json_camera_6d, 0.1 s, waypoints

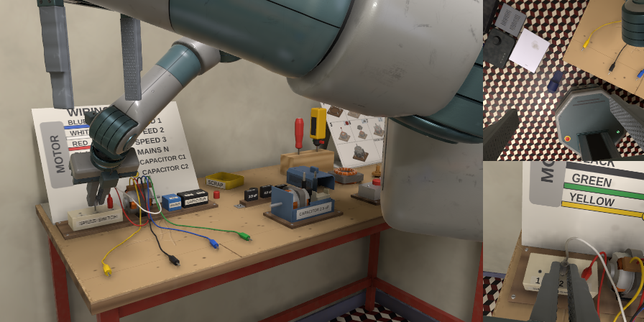R -336 87 962, -39 55 74, 84 -12 53, 12. L -192 -90 575, 0 97 22, 38 -21 90, 128. Base. Camera 1174, 0 -97 -22
{"right": {"position": [-0.336, 0.087, 0.962], "rotation": [-0.385, -0.823, 0.417, 0.836, -0.121, 0.535], "gripper": 0.012}, "left": {"position": [-0.192, -0.090, 0.575], "rotation": [-0.924, -0.084, 0.373, 0.382, -0.208, 0.900], "gripper": 0.128}, "base": [0.000, 0.000, 0.000]}

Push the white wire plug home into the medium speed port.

{"right": {"position": [-0.336, 0.106, 0.966], "rotation": [-0.386, -0.823, 0.416, 0.836, -0.121, 0.536], "gripper": 0.000}, "left": {"position": [-0.192, -0.090, 0.575], "rotation": [-0.924, -0.085, 0.373, 0.382, -0.207, 0.901], "gripper": 0.128}, "base": [0.001, 0.000, 0.000]}
